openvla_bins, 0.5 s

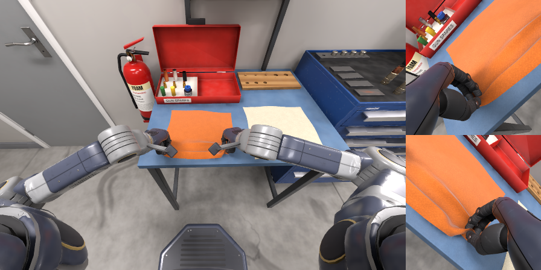R 95 57 560, 0 61 79, -20 -78 60, 0, tips 17 46 122, 24 58 124, 5 53 122, -10 43 56, -22 42 51. L -142 61 557, 0 61 79, -20 78 -60, 0, tips 16 -44 122, 23 -56 125, 6 -52 123, -11 -43 56, -22 -42 51. Base. Head 0 52. Camera 1340, 0 -62 -79

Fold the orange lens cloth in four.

128 122 124 128 128 128 0 128 128 128 128 127 128 128 127 128 128 128 128 128 128 128 128 122 124 128 128 128 0 128 128 128 128 129 128 128 128 128 128 128 128 128 128 128 128 128 128 128 128
